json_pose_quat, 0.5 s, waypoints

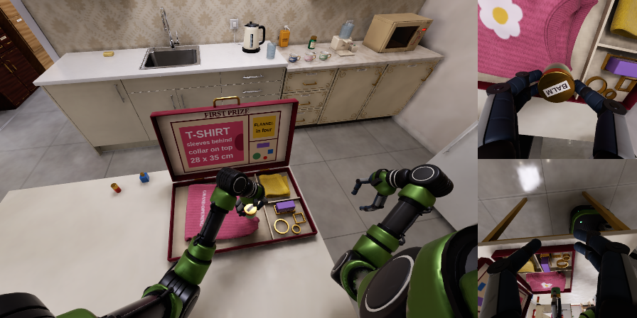R 428 -522 157, -2 26 -97, -100 -7 0, 50, tips 0 -34 146, 12 33 147, -12 34 147. L 443 -89 129, 0 0 -100, 16 -99 0, 45, tips 0 31 145, 12 -31 147, -12 -31 147. Base. Head -6 49. Camera 111 -10 819, 65 -6 -75, -10 -100 0
{"right": {"position": [0.428, -0.522, 0.157], "rotation": [0.089, -0.726, 0.675, 0.096], "gripper": 0.050, "thumb": [0.000, -0.034, 0.146], "index": [0.012, 0.033, 0.147], "middle": [-0.012, 0.034, 0.147]}, "left": {"position": [0.443, -0.089, 0.129], "rotation": [0.002, -0.997, -0.078, -0.001], "gripper": 0.045, "thumb": [0.000, 0.031, 0.145], "index": [0.012, -0.031, 0.147], "middle": [-0.012, -0.031, 0.147]}, "base": [0.000, 0.000, 0.000], "head": [-0.099, 0.851]}

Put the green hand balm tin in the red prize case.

{"left": {"position": [0.403, -0.218, 0.099], "rotation": [0.001, -1.000, -0.025, 0.001], "gripper": 0.030, "thumb": [0.000, 0.023, 0.143], "index": [0.012, -0.023, 0.145], "middle": [-0.012, -0.023, 0.145]}}
